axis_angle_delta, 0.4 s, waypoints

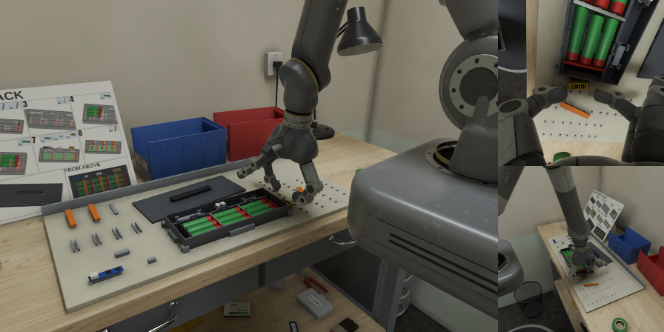R 456 -45 42, 12 1 -99, 99 8 12, 40, tips 0 -33 158, 30 120 161, 0 30 160, -30 125 157. Base. Camera -79 515 436, 71 -59 -39, -64 -77 1

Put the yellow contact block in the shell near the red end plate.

position: 0.0 0.0 -1.7; rotation: 0.23 0.12 -0.97 0.1; gripper: 3.9; thumb: 0.0 0.0 0.0; index: 0.0 0.1 -0.1; middle: 0.0 0.0 0.0; ring: 0.0 0.0 0.0
base: 0.0 0.0 0.0
